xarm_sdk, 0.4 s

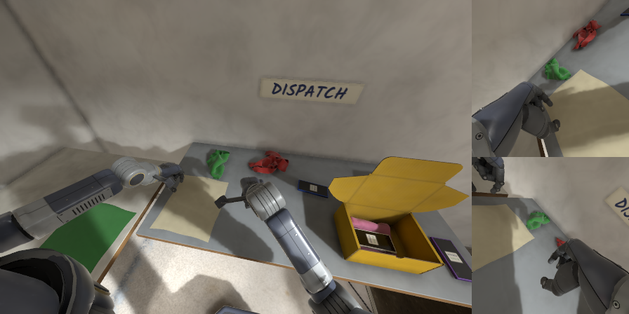R 468 41 160, 11 3 -99, 95 29 11, 19, tips 15 23 124, 15 70 125, 7 44 74, -10 41 66, -22 39 59. L 500 322 142, 7 -1 -100, -98 18 -7, 19, tips 15 -23 124, 16 -70 125, 6 -44 74, -10 -40 66, -22 -39 59. Base. Head 10 42. Camera 115 16 685, 73 13 -67, 17 -98 0
right.set_servo_cartesian([468.4, 40.9, 160.4, 173.5, 0.3, 106.9])
right.set_gripper_position(168)
right.move_thumb(14.8, 23.0, 124.2)
right.move_index(15.3, 70.1, 125.3)
right.move_middle(6.5, 43.7, 74.3)
right.move_ring(-10.1, 40.6, 65.9)
right.move_little(-21.6, 39.2, 59.3)
left.set_servo_cartesian([500.2, 321.7, 142.3, -176.1, 0.2, -100.6])
left.set_gripper_position(165)
left.move_thumb(15.1, -23.5, 124.2)
left.move_index(15.6, -70.4, 125.0)
left.move_middle(5.9, -43.8, 73.7)
left.move_ring(-9.8, -39.8, 66.0)
left.move_little(-21.5, -38.8, 59.2)
base.move(0.0, 0.0, 0.0)
head.move(10.0, 42.1)

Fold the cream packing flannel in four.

right.set_servo_cartesian([482.4, 98.1, 133.6, 175.9, 0.0, 108.8])
right.set_gripper_position(164)
right.move_thumb(15.0, 22.9, 124.2)
right.move_index(15.2, 70.2, 125.2)
right.move_middle(5.7, 43.2, 73.9)
right.move_ring(-10.1, 40.6, 65.7)
right.move_little(-20.9, 39.4, 58.8)
left.set_servo_cartesian([506.3, 350.3, 117.4, -178.0, 0.2, -100.5])
left.set_gripper_position(163)
left.move_thumb(15.2, -23.1, 124.3)
left.move_index(15.4, -70.3, 125.0)
left.move_middle(5.8, -43.0, 74.1)
left.move_ring(-9.8, -39.8, 65.5)
left.move_little(-21.3, -38.8, 59.1)
